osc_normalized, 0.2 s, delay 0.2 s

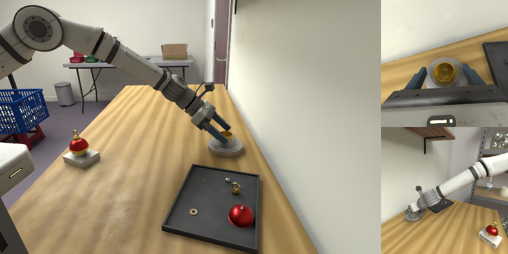R 819 299 932, 76 -7 -64, -10 -99 0, 84. Camera 803 -369 1272, -13 89 -43, 99 14 -1

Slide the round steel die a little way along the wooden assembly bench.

[0.006, -0.004, -0.023, 0.000, 0.000, 0.000, -0.53]
